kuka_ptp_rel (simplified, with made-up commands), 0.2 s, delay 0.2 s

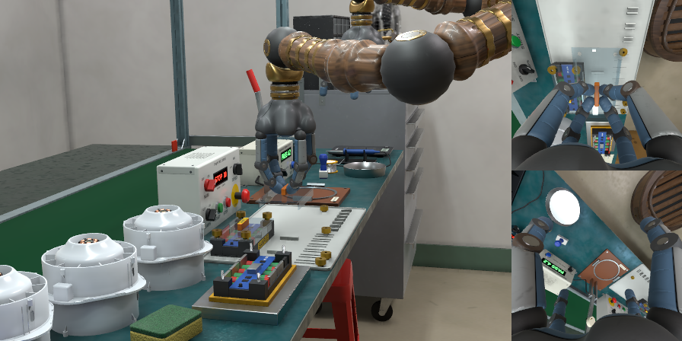R joints 64 89 -84 112 91 -96 -42, 621 -349 275, 0 0 -100, 0 100 0, 195, tips 0 -110 179, 109 0 179, 0 109 179, -109 0 179. L joints 52 72 -88 104 72 -96 98, 672 256 126, 1 0 -100, -68 -73 0, 17, tips 0 18 178, 18 0 178, 0 -18 178, -17 1 178. Torso joints 291. Base. Camera 272 1627 426, 32 -93 -18, -95 -32 -3

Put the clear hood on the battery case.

R: PTP_REL {A1 0.00, A2 -0.06, A3 -0.08, A4 -0.01, A5 -0.08, A6 0.05, A7 -0.02}
L: PTP_REL {A1 4.52, A2 0.32, A3 -0.20, A4 -0.57, A5 0.24, A6 0.44, A7 -4.98}
L: GRIP(1.6)
SET_torso({t1 0.9})
